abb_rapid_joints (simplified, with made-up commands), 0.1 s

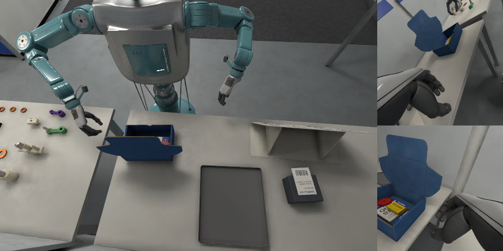R joints 31 75 -48 124 52 -33 60, 431 -236 953, 2 50 -87, 100 5 5, 27, tips 15 26 124, 21 68 125, 4 68 125. L joints -49 43 45 139 72 -62 -28, 261 376 941, 4 6 -100, -83 56 0, 31, tips 15 -24 125, 21 -70 126, 4 -70 125. Torso joints 352. Base. Camera 834 243 1791, -44 -5 -90, -2 100 -5
T_ROB_R: MoveAbsJ [30.8,74.6,-48.3,123.5,52.2,-32.9,60.2], v10, fine, tool0;
T_ROB_R: g_MoveTo 26.9;
T_ROB_R: Set_thumb [14.8,25.9,124.3];
T_ROB_R: Set_index [21.2,67.7,125.5];
T_ROB_R: Set_middle [4.3,68.0,125.0];
T_ROB_L: MoveAbsJ [-48.9,43.0,45.0,139.1,72.2,-62.3,-27.7], v10, fine, tool0;
T_ROB_L: g_MoveTo 30.6;
T_ROB_L: Set_thumb [15.2,-24.0,124.6];
T_ROB_L: Set_index [20.9,-69.6,125.6];
T_ROB_L: Set_middle [4.3,-69.6,124.8];
Set_torso [352.1];
Set_base [0.0,0.0,0.0];

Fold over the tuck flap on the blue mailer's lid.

T_ROB_R: MoveAbsJ [31.1,74.8,-48.2,123.8,52.6,-33.2,60.2], v20, fine, tool0;
T_ROB_R: g_MoveTo 26.5;
T_ROB_R: Set_thumb [14.7,26.2,124.4];
T_ROB_R: Set_index [21.1,67.4,125.7];
T_ROB_R: Set_middle [4.3,68.4,125.0];
T_ROB_L: MoveAbsJ [-49.0,43.2,45.6,139.3,72.5,-62.7,-27.4], v30, fine, tool0;
T_ROB_L: g_MoveTo 30.3;
T_ROB_L: Set_thumb [15.0,-24.0,124.6];
T_ROB_L: Set_index [21.0,-69.5,125.7];
T_ROB_L: Set_middle [4.4,-69.4,124.7];
